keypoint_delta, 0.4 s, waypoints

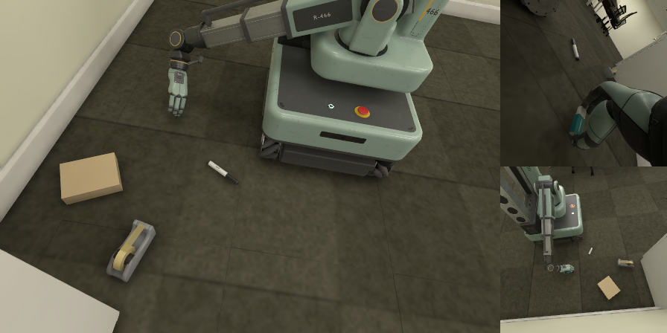R -189 775 794, -28 96 -10, 21 -4 -98, 54, tips 15 12 124, 22 84 126, 4 79 125, -12 77 121. Camera 822, 10 82 57, 99 -12 0

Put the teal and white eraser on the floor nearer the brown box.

R366500442508500496485501523t501511499i499490499m500500500r500500500
